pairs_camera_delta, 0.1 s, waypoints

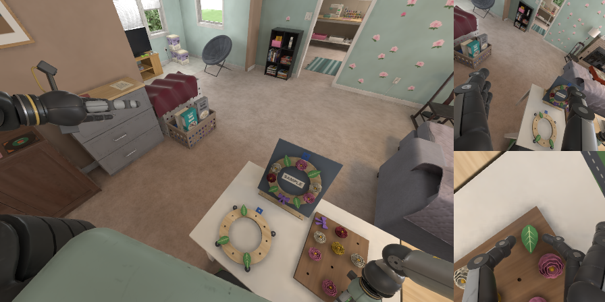R 465 552 583, 10 83 54, -91 30 -28, 44, tips 0 -32 145, 23 103 129, 0 29 147, -23 103 129. L -305 -123 448, 49 -27 83, 86 4 -50, 126, tips 0 76 145, 23 -74 147, 0 -74 147, -23 -74 147. Base. Camera 862, 0 -68 -73

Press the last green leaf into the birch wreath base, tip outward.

R: position x=+0 y=+12 z=+13 rotation rx=+0.4 ry=-0.5 rz=-0.6 thumb thumb_x=+0 thumb_y=+0 thumb_z=+0 index index_x=+0 index_y=+0 index_z=+0 middle middle_x=+0 middle_y=+0 middle_z=+0 ring ring_x=+0 ring_y=+0 ring_z=+0 | L: position x=+0 y=+0 z=+0 | base forward=+0 left=+0 turn_left=+0.0
